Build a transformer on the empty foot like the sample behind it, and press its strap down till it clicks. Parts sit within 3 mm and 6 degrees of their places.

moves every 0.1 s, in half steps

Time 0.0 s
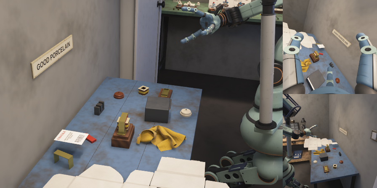C527 R552591593418507443443501582142t500418647i571541647m429541647e684556614

hold
B500502502
B501506507
B501512514
B501517521
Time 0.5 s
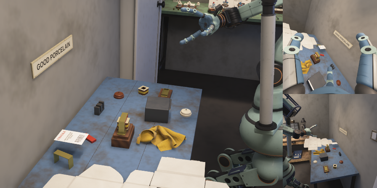C527 R551591587420506441441501581142t500418647i571541647m429541647e682556613

B501522527
B502527532
B502530536
B502533540
B502534541
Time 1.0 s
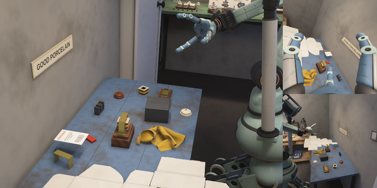C527 R546591562428507431431501572142t500418647i571541647m429541647e673556606

B502535542
B502535542
B502533540
B502531537
B501527534
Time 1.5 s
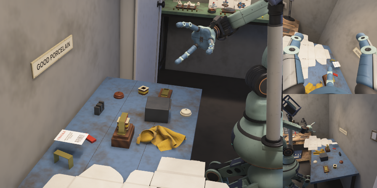C527 R544591532440507420420501560142t500418647i571541647m429541647e663556595

B501523528
B501518522
B501513516
B501508510
hold
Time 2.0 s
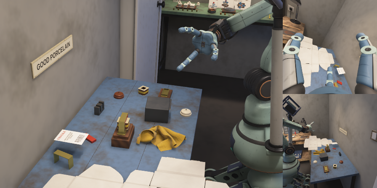C527 R545591520445507417416501555142t500418647i571541647m429541647e659556590

hold
hold
hold
hold
R490508508504496502500t500509500i492495500m508495500
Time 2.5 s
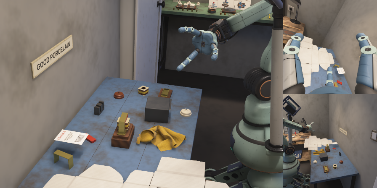C527 R545591520445507416416501555142t500418647i571541647m429541647e659556590

R478518520510490504500t500512500i490494500m510494500
R458534533516482506500t500511500i490495500m510495500
R443546547522476508500t500508499i491495499m509495499
R433554557528470508500t500506500i491495500m509495500
R429558561530470510500t500505500i491494500m509494500
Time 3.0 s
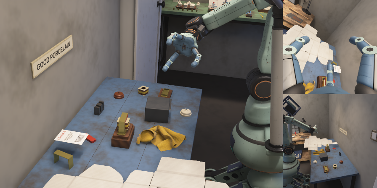C527 R532603532463521409407485534112t500434647i555532647m445532647e636552580

R427560565532470510500t500506500i496498500m504498500
R429560561532470510500t500507500i496498500m504498500
R431558559534472510500t500508500i497498500m503498500
R431558557534476510500t500506501i486492500m514492500
R429558559536476511500t500501500i498499500m502499500
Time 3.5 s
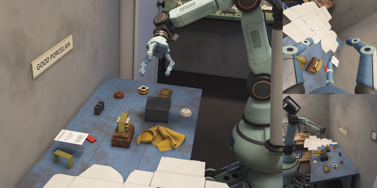C527 R513620549484547413405470501091t500444647i545526647m455526647e603557585

R429558559536476513500t500501500
R429558557536478513500
R431558553536480513500
R431558553538482513500
R433558553538484513500
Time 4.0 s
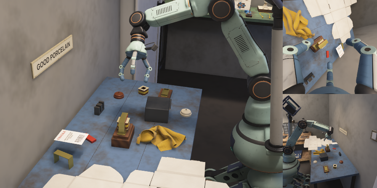C527 R494637566494573432412465469096t500444647i548528647m452528647e581568590

R433558555538484515500
R433558553540484515500
R433558553540488515500
R435558551538490517500
R437560551538490517500
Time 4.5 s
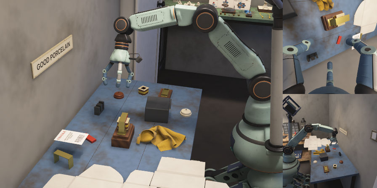C527 R475655582491592461422469446096t500444647i548528647m452528647e566580591

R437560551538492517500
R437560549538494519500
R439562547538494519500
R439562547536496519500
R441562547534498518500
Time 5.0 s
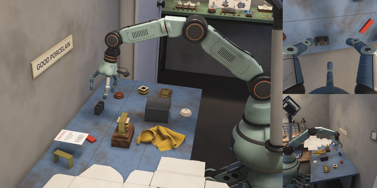C527 R458672597478597493430479432096t500444647i548528647m452528647e557592590

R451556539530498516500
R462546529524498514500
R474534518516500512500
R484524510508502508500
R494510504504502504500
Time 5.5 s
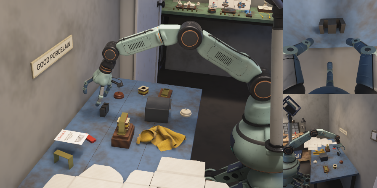C527 R450682604469595508432484429096t500444647i548528647m452528647e552598589

hold
hold
R512500492500498500500
R526500486500496500500
R538498479500496500500
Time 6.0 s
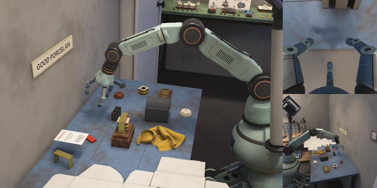C527 R454683602468594508433484427096t500444647i548528647m452528647e554595589

R546498475500494500500
R538498479
R526498484498496500500
R512500492
R504500498500500498500
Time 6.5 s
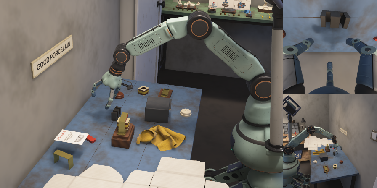C527 R461682598468594506436483425096t500444647i548528647m452528647e560587587

hold
hold
R508500496500502500500
R520500490500504500500
R532498484500506500500
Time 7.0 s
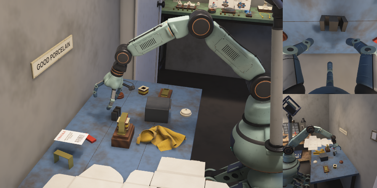C527 R464682597468595507434484427096t500444647i548528647m452528647e561585586

R538498481500506500500
R532500482500506500500
R520500488
R510500494
hold
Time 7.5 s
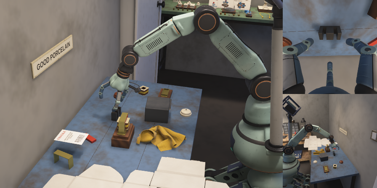C527 R470682593468594509432484429096t500444647i548528647m452528647e565580585

hold
hold
R500510502t500503500i496498500m504498500
R500520502500502500500t500512499i485491499m515491499
R500532502t500505500i494496500m506496500
R502536500t500499500i502501500m498501500
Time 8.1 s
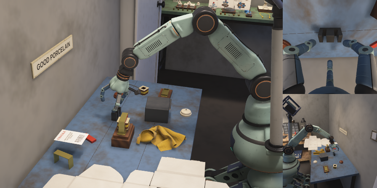C527 R470686594469595509431484430076t500452646i539523646m461523647e564582585

R502530500
R500520500
R500510500
hold
R500500500
hold
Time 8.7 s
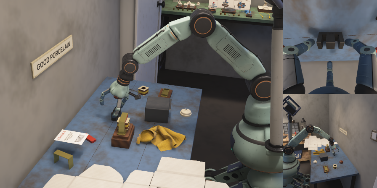C527 R471691594469595509431484430090t500447647i546526647m454526647e562584585

Rt500506500i495497500m505497500
Rt500512500i490494500m510494500
R500502500i490494500m510494500
Rt500512500i490494500m510494500
R500502500t500500499i501501500m511494500
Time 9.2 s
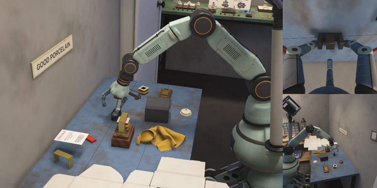C527 R471691594469595509431484430071t500457647i539524647m465520647e562584585

R498504500t500501500i499499500m507496500
Rt500505498i493494498m504498498
R500504500t500511498i486490497m507496497
Rt500515497i482488496m510494496
Ri484488496
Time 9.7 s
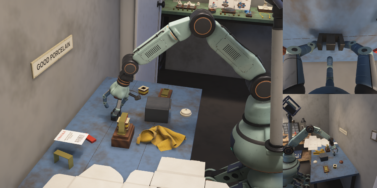C527 R471692594469595509431484430059t500458646i536526647m477513644e562584585

Rt500515498i484485496m507496498
Ri485483496
Ri486482496
R500498502
R504486504
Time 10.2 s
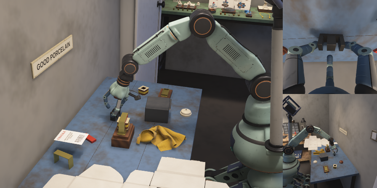C527 R471692594469595509431484430055t500460647i536527647m482511642e562584585

R512470512
R530454528500498500500
R551442547t500513496i486481495
R567440565500496498500
R577448573
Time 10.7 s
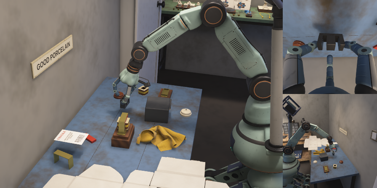C527 R483679606469595508433484428056t500459647i537525647m482511642e573574588

R581456577500496498500
R583460579
R581462579500496498500
R583466581500496498500
R583472579500496498500
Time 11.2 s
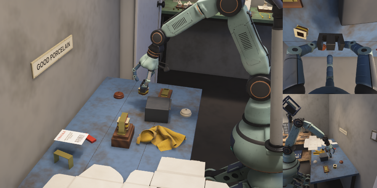C527 R506669628468595507435484426056t500458647i537525647m482511642e590563593

R587476581i486482495
R589484583500496498500
R585496581
R581516579502496498500
R571536569
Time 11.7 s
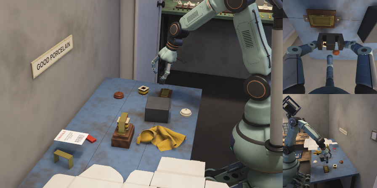C527 R529670650468595506438484423056t500458647i537525647m482511642e599560596

R551552549500498498500
R530558528
R514550512
R506532502i486482495
R502514500
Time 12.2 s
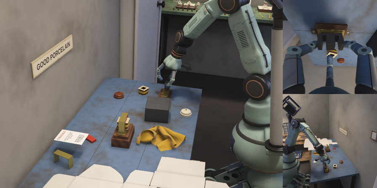C527 R534682655469595505438484423056t500458647i538524647m482511642e595563604

hold
hold
hold
R498498498
R494502498
R492504500500502498500
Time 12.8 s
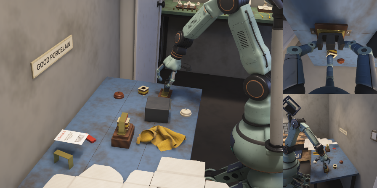C527 R534683655469595506438484423056t500458647i538524647m482511642e595564604

R492504500500504500500i487481495
R492504500
R494506500500502500500
R496508500
R500508500
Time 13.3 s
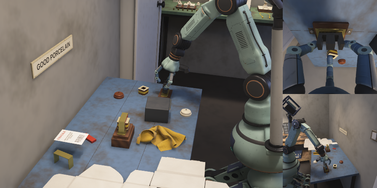C527 R532685655469595506436484424056t500458647i538523647m482511642e593565605

R502508500
R502508498
R502508498500500502500
R502506500500500504500
hold
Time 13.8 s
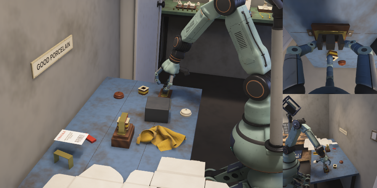C527 R532688655467594506437483424056t500458647i538523647m482511642e592566606

hold
R502500498
hold
R500502500t500508499i491491498
R500500500t500501500i499499500
Rt500498500i502501500m498501500
Rt500496500i504501500m496502500
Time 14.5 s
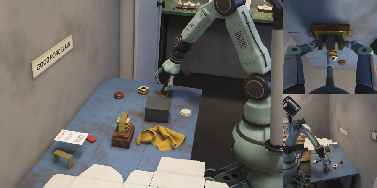C527 R532688655467594506437483424058t500457647i539525647m481511642e592566606

Rt500491500i508503500m486508502
Rt500482500i516507500m474515504
Rt500489500i511505500m475515504
Rt500495500i504501500m482511502
Ri498498499m491505500
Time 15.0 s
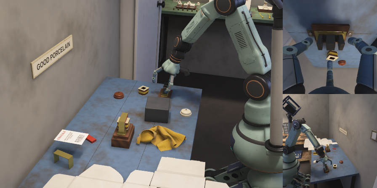C527 R532688655467594506437483424098t500442647i552531647m455526647e592566606

R498492500t500503500m497502500
R496478500500502502500i496498500
R482468502502508502500t500505500i497498500m504497500
R456466507502518504500t500501500i498499500m500499500
R430478511502528506500t500504500i494497500m506496500
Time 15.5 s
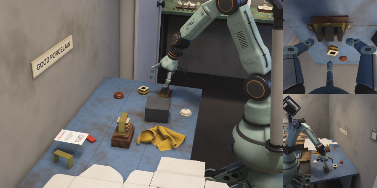C527 R527682656466594509432482429092t500446647i548528647m454526647e593565604

R416500513504536508500t500499500i500500501m498501500
R416514511504536508500i501500500
R426516509504532506500
R444514507504524506500
R462510503502516506500
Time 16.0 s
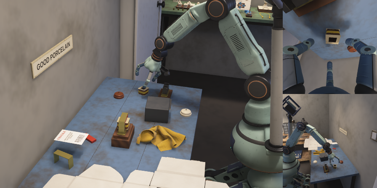C527 R507684659466591523415480451093t500446647i548527647m453527647e582571606

R478504502502510504500
hold
R498500500
hold
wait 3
R502500500
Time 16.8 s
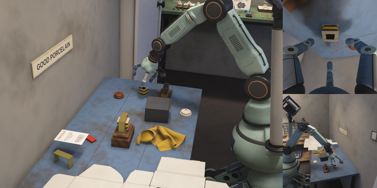C527 R504684659465590525413479455094t500446647i548527647m452527647e581572606

hold
hold
hold
R500510500498502500500t500510500i491495500m509495500
R500520500t500512500i489494500m510494500
R498528500t500511500i489494500m510494500
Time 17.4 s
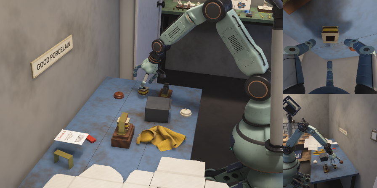C527 R504687659465591524413479456080t500453647i542524647m458524647e580573607

R500534500t500503499i495497499m505498499
R500530500t500502500i497499500m503499500
R500518500t500505499i495497499m506497499
Rt500501500i500500501m501500500
R500502500
